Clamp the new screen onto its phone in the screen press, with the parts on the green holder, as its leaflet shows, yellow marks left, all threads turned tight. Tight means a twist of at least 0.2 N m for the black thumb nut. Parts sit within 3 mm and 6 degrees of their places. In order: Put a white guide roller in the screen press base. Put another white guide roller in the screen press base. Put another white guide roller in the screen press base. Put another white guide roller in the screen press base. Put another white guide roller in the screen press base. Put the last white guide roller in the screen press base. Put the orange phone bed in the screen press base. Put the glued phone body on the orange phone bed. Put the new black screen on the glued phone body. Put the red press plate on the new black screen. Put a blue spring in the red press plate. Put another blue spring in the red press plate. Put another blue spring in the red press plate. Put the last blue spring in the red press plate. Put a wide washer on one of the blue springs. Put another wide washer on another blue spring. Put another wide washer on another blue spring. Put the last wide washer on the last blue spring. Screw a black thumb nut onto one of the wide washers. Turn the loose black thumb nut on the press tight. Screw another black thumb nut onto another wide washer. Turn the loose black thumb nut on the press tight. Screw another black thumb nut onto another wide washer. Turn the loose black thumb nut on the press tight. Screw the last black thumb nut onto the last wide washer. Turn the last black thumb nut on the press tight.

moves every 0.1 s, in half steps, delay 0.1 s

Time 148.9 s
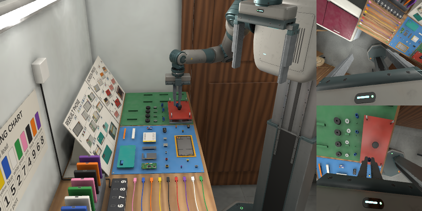C527 R522691616499600500600501502013e593632662 L559576436500600500438500579128e629524389

R568508466
R546512477
R528514487
R513510495
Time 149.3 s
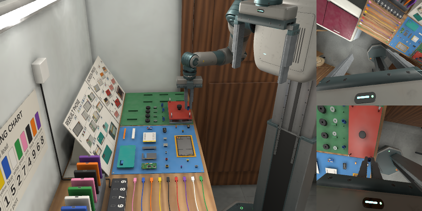C527 R534693609500600500600500502013e603633659 L559576436500600500438500579128e628524389

hold
hold
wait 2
R502502502
R503506503
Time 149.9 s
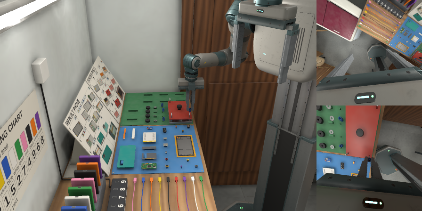C527 R536694608500600500600500502013e604633658 L559576436500600500438500579128e628524389

R503510503500500498500
R502514502499500496500
R500516500500500492500
R498520500500500490500
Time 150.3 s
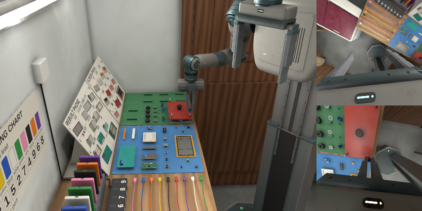C527 R536696609501600500600499501013e604633658 L559576436500600500438500579128e628524389

R498520500500500492500
R500520502
R502518502500500502500
R502518502500500508500
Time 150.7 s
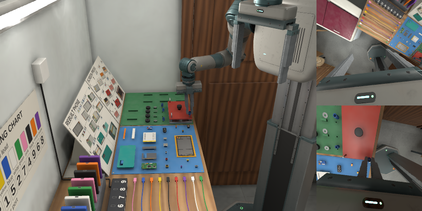C527 R536700609507600500600493501013e601635658 L559576436500600500438500579128e628524389

R502516502500500510500
R502512502498500511500
hold
hold
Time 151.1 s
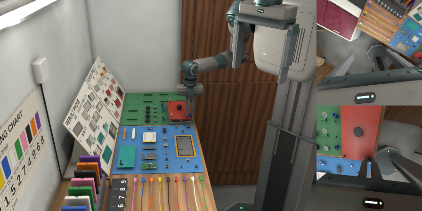C527 R536703609502600500600498502013e605635657 L559576436500600500438500579128e629524389

hold
hold
hold
R502500502500500500511
hold
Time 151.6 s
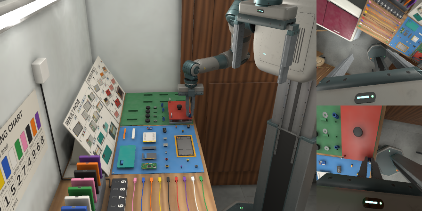C527 R536703609500600499600500502015e606634657 L559576436500600500438500579128e628524389

hold
hold
R502496500
R502478500
R502456500e493496506
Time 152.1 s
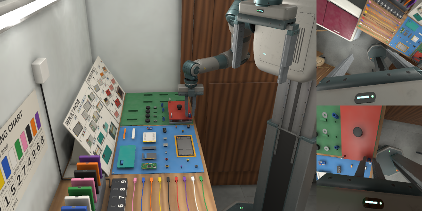C527 R536703609500600499600500501024e606634657 L559576436500600500438500579128e628524389

R500424502e485490514
R495406507
R474412529
R448436551
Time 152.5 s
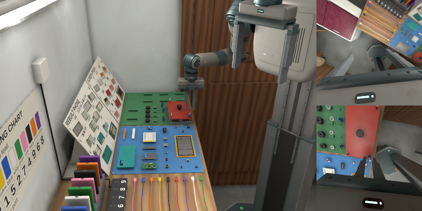C527 R536692609500600499600500501024e604632659 L559576436500600500438500579128e628524389

R428466570e447472530
R417488578e450478524
R416506581e455482518
R417516578e454484515
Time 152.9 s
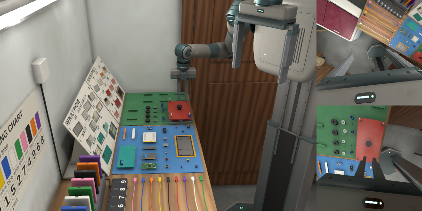C527 R524684620500600499600500501024e596627665 L559576436500600500438500579128e629524389

R421528575e455490510
R424538573e456496506
R431550567e461502499
R440560559
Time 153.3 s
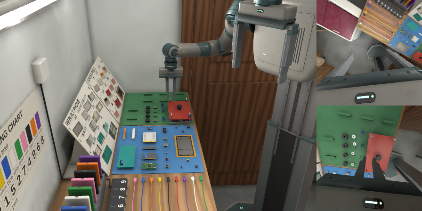C527 R508690635501600499600499501024e586625667 L559576436500600500438500579128e629524389

R460564542
R477560524
R492546510
R498530502
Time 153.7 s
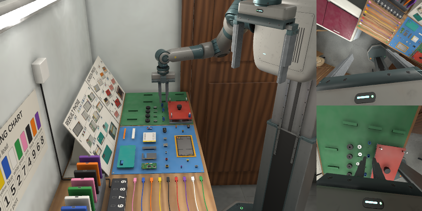C527 R501700642501600499600499501024e582626666 L559576436500600500438500579128e629524389

R502514500
R504506499
hold
hold
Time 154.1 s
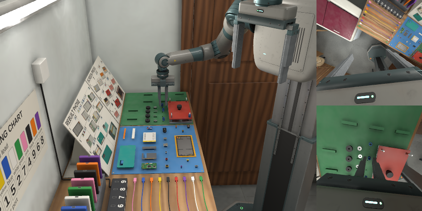C527 R500704643500600499600500502024e582628665 L559576436500600500438500579128e629524389

hold
R504518499
R506536499502500502500
R506542499e503522485
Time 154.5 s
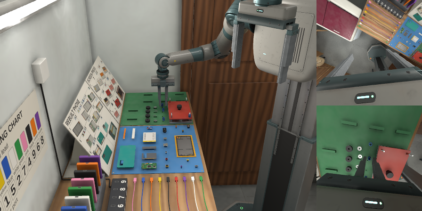C527 R500705643500600499600500502024e582628665 L559576436500600500438500579128e629524389

R504534499e501520485
R502520500
hold
hold
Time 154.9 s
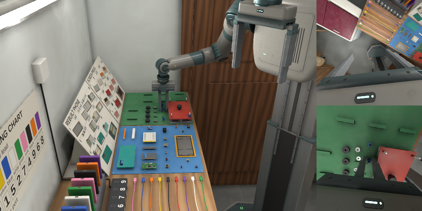C527 R501712643500600500600500502024e583631663 L559576436500600500438500579128e629524389

R504498499500500500476
hold
hold
hold
